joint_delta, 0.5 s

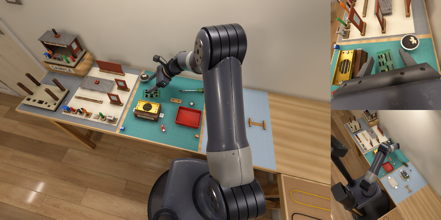R joints -25 58 73 57 55 64, 502 374 68, -16 68 -72, 97 23 1, 74. Torso joints 547. Base. Head 14 60. Camera 7 171 706, 49 12 -86, 24 -97 0

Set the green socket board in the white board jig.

R497503521514487476500 B500500500
